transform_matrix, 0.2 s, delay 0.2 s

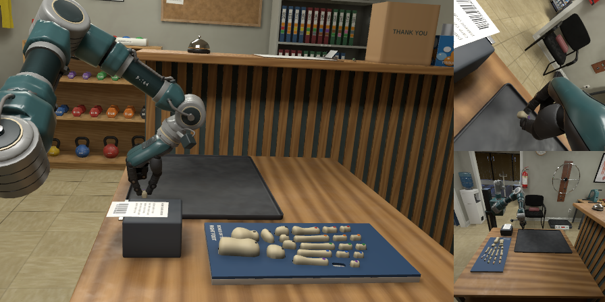R 393 -341 50, 21 2 -98, -14 99 -1, 0, tips 14 35 125, 16 56 126, 6 44 67, -10 41 60, -21 40 54. Base. Camera -593 -414 413, 96 -12 -26, -11 -99 6
matrix: -0.969 -0.138 0.206 0.393 -0.137 0.990 0.020 -0.341 -0.207 -0.009 -0.978 0.050; gripper: 0.000; thumb: 0.014 0.035 0.125; index: 0.016 0.056 0.126; middle: 0.006 0.044 0.067; ring: -0.010 0.041 0.060; little: -0.021 0.040 0.054
base: 0.000 0.000 0.000

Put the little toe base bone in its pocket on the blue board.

matrix: -0.787 -0.604 0.125 0.360 -0.598 0.797 0.089 -0.385 -0.153 -0.005 -0.988 0.106; thumb: 0.015 0.042 0.123; index: 0.017 0.048 0.124; middle: 0.006 0.043 0.067
